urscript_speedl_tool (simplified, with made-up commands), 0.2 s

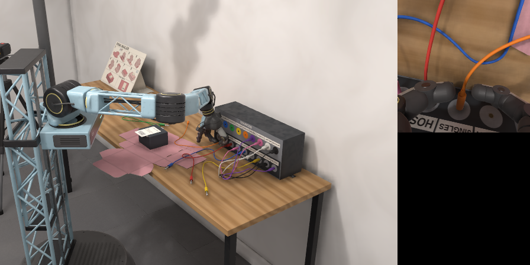R 99 1072 2180, 28 96 6, -64 14 75, 21, tips 0 -23 158, 30 120 161, 0 21 160, -30 120 161. Base. Camera 1112, 0 42 91, 100 0 0

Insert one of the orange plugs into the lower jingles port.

speedl(in_tool([0.008, 0.001, 0.004, 0.06, -0.04, -0.09]), a=5)
rq_move(220)
set_thumb([0.000, 0.000, 0.000])
set_index([0.000, 0.000, 0.000])
set_middle([0.000, 0.000, 0.000])
set_ring([0.000, 0.005, -0.001])
set_base([0.000, 0.000, 0.00])
